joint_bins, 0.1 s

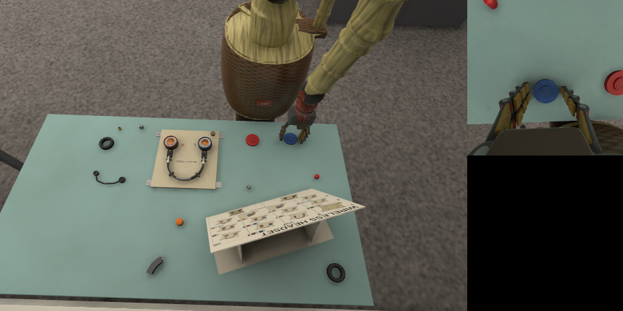R joints -26 34 38 122 0 -14 25, 298 128 20, 0 0 -100, 0 -100 0, 71. Torso joints 364. Base. Camera 851 -122 887, -47 1 -88, -3 100 2

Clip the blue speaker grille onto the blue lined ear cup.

128 128 128 128 128 129 128 60 128 128 128 128
